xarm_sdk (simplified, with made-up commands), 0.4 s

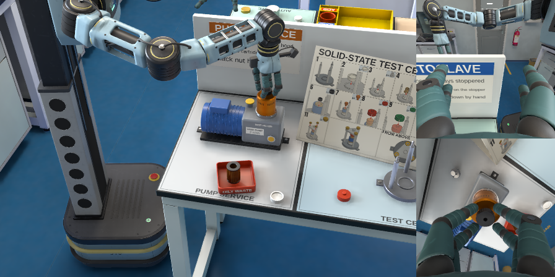R 593 -251 999, -1 0 -100, 30 -95 0, 22, tips 19 -19 131, 19 20 131, -19 20 131, -19 -19 131. L 440 110 1094, -22 -97 -11, -98 22 -1, 112, tips 19 66 131, 19 -66 131, -19 -66 131, -19 66 131. Base. Camera 503 -1634 2050, -5 74 -67, 100 3 -5
right.set_servo_cartesian([592.9, -250.7, 998.9, 180.0, 0.4, 17.7])
right.set_gripper_position(168)
right.move_thumb(18.5, -18.8, 130.9)
right.move_index(18.6, 19.5, 130.7)
right.move_middle(-18.6, 19.5, 130.8)
right.move_ring(-18.6, -19.1, 131.0)
left.set_servo_cartesian([440.4, 110.1, 1093.5, -176.7, -83.9, -105.9])
left.set_gripper_position(850)
left.move_thumb(18.6, 66.1, 131.0)
left.move_index(18.6, -66.1, 131.0)
left.move_middle(-18.6, -66.1, 131.0)
left.move_ring(-18.6, 66.2, 131.0)
base.move(0.0, 0.0, 0.0)

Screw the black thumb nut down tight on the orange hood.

right.set_servo_cartesian([592.7, -250.1, 999.1, 180.4, 0.3, 74.6])
right.set_gripper_position(120)
right.move_thumb(18.5, -13.8, 130.9)
right.move_index(18.6, 15.5, 130.7)
right.move_middle(-18.6, 15.5, 130.8)
right.move_ring(-18.6, -14.1, 131.0)
left.set_servo_cartesian([440.5, 110.2, 1093.5, -176.5, -83.8, -106.1])
base.move(-0.1, 0.0, 0.0)
